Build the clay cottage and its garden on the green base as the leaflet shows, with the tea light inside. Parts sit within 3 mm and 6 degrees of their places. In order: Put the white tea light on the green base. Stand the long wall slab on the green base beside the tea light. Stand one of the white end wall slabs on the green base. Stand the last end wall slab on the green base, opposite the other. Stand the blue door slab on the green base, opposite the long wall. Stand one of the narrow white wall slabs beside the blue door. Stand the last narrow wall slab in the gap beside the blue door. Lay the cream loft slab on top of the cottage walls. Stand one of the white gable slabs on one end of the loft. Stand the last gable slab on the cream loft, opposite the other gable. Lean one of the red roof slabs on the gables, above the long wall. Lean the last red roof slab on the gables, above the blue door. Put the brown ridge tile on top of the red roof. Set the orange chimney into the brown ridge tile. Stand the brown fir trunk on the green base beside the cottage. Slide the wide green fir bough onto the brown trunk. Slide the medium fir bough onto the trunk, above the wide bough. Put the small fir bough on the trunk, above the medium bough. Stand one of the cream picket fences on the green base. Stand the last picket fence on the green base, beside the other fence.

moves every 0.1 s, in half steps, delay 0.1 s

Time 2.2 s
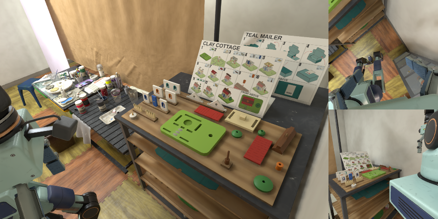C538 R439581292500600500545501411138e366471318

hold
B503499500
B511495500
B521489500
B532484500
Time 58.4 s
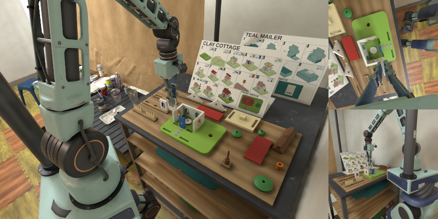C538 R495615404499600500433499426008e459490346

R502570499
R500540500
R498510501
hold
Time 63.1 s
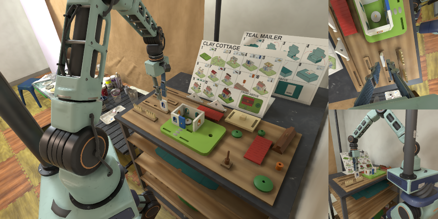C538 R481621437500600500433500426024e461501368

R500530500
R500538500
R500536500
R500526500
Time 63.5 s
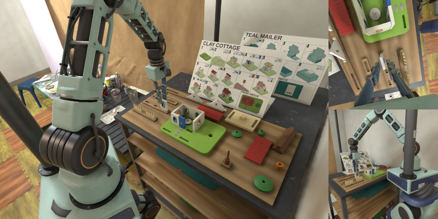C538 R481629437499600499433499426024e462504371

R500514500
R501504502
R500502500
hold
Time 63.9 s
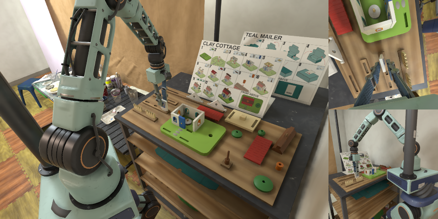C538 R481630437499600500433499426024e462505372

hold
R500500500500500500476
hold
hold
hold
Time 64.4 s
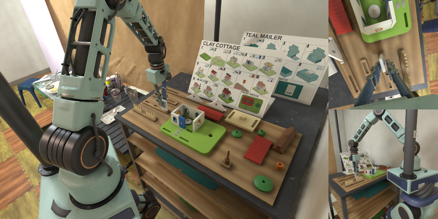C538 R481630437499600500433499426009e462505372

hold
hold
R502496499
R502474499
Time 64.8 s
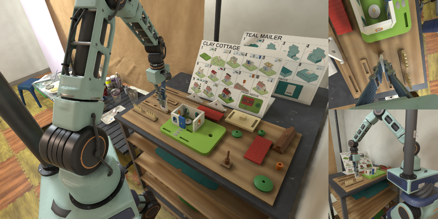C538 R481630437499600500433499426008e462505372

R502450499
R505430491
R512424480
R523424461
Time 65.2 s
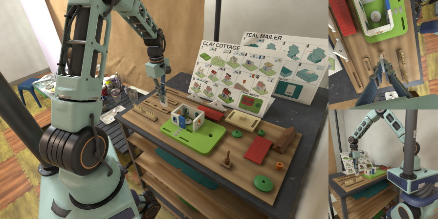C538 R482619436500600500433500426008e460499364

R533434445
R542448431
R548462420
R552472415
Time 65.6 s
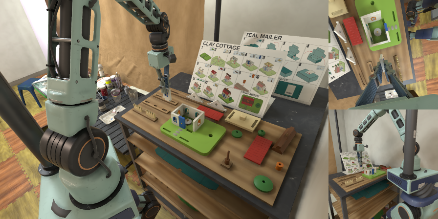C538 R491604420500600501433500426008e459492351

R551480413
R552490412
R552500415
R548520423
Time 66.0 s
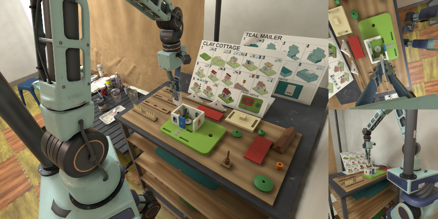C538 R501602404499600500433500426008e458488341

R538542436
R524566460
R510580484
R503578495
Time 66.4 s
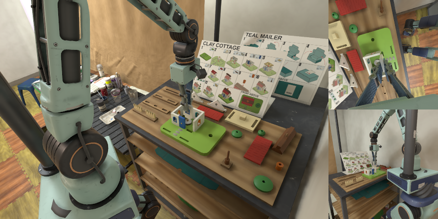C538 R509613392499600500433499426008e463490343

R500566497
R500536500
hold
hold
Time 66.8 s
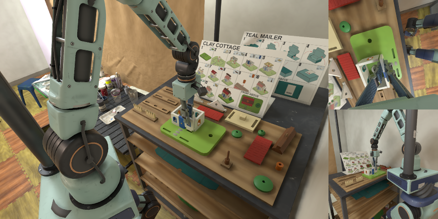C538 R509624392499600500433499426008e466492347

hold
R500500500
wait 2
R500502503
R499502506
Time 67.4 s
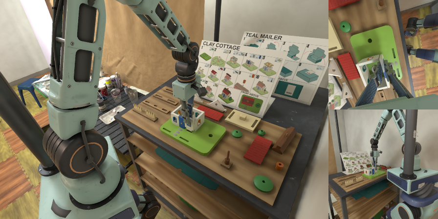C538 R509624392499600500433500426008e467492347

R499502506500498500500
R501502504
R500506503
R500508500
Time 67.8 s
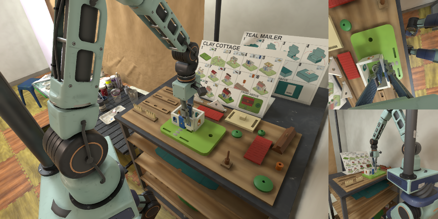C538 R509625393499600500434499425008e467493348

R500510500
R500510500
R500512500
R500512500
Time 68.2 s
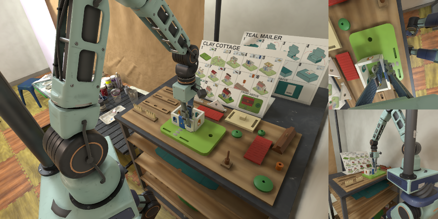C538 R509628393499600500434499425008e468494349

R500512500
R500510500
hold
hold
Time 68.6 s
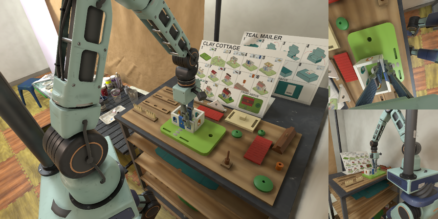C538 R509629393499600500434499425008e469494350

R500502500500500500512
hold
hold
hold
R500484500
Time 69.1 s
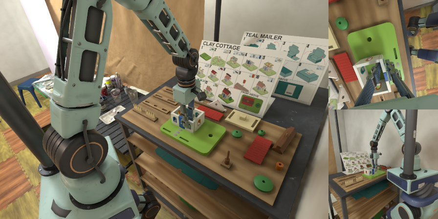C538 R509629393499600500434499425020e469494350

R500456500
R510436502
R527432504
R553446509500500500514
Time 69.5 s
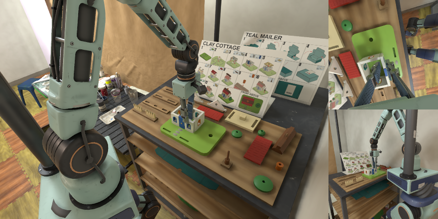C538 R511617394500600500434500425021e465491345

R580470513
R596494517
R602510518e571538528
R601518516500500500500e571544525
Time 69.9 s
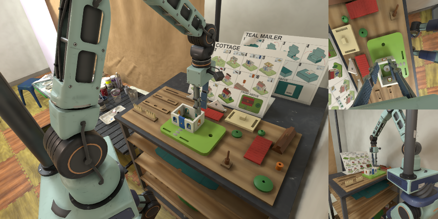C538 R528614397499600500434499425035e476497349

R601520516
R600522519
R602520518
R599524515
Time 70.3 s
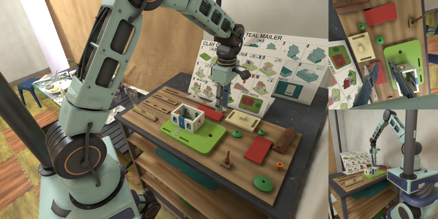C538 R553619401498600500434499425035e491509355

R597532515
R580542513
R553552509
R525542506
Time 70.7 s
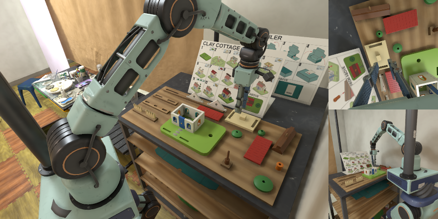C538 R569626404498600500434499425035e503524360

R507520502
hold
hold
hold
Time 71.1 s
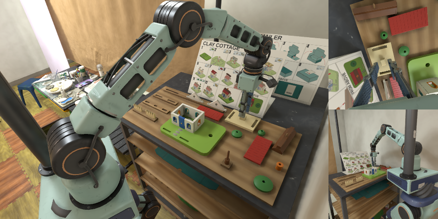C538 R571630404499600500434500425035e503526360

hold
R501522502500502500500
R501542502
R500538500
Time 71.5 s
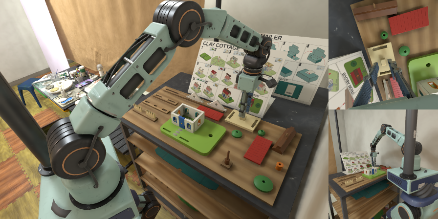C538 R571635404499600500433500426035e505528361

R500518500502500499500
R500506500
hold
hold
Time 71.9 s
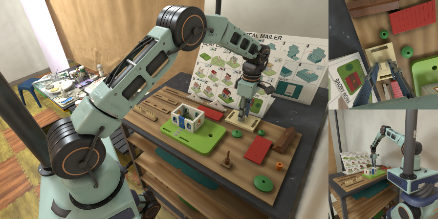C538 R571637404500600501433500426035e505528361

R500500500500500500466
hold
hold
hold
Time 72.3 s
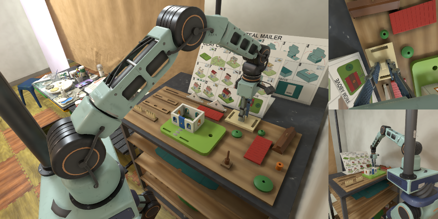C538 R571637404500600501433500426018e505528361

hold
hold
R498496501
R496474501
